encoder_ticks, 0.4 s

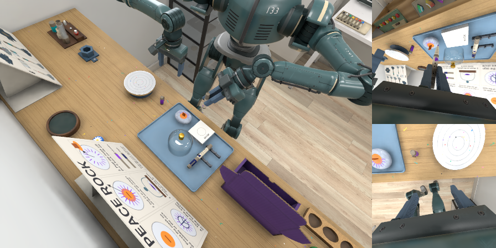R joints 89 58 -81 128 -85 97 78, 351 -211 106, 0 -1 -100, -14 -99 1, 80. L joints 97 37 -95 120 -114 49 -139, 456 -12 144, 43 -56 -71, 79 61 1, 12. Torso joints 351. Base. Camera 925 64 743, -50 -14 -86, -43 90 10
3058,2708,1129,3499,1076,3155,2931,80,3153,2467,967,3411,756,2609,469,12,351,0,0,2048

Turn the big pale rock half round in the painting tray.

3049,2464,1107,3246,1025,3149,2916,80,3171,2654,975,3503,802,2626,420,0,352,0,0,2048
